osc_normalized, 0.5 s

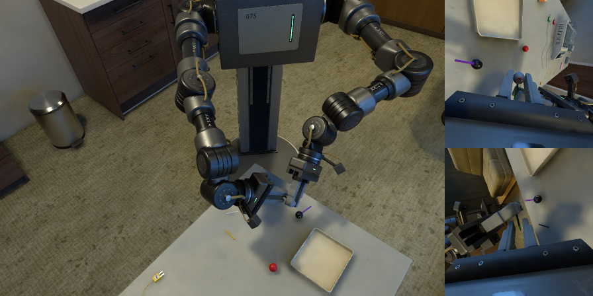R 669 -38 111, -22 82 -53, 27 -47 -84, 16. L 691 -11 107, 64 -43 -64, 34 -59 73, 22. Camera 1158 -176 868, -67 -2 -74, 5 100 -7

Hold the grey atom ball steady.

[-0.070, -0.159, 0.033, -0.154, -0.115, -0.026, 0.71, -0.007, -0.014, -0.001, -0.001, -0.001, -0.153, 1.00]
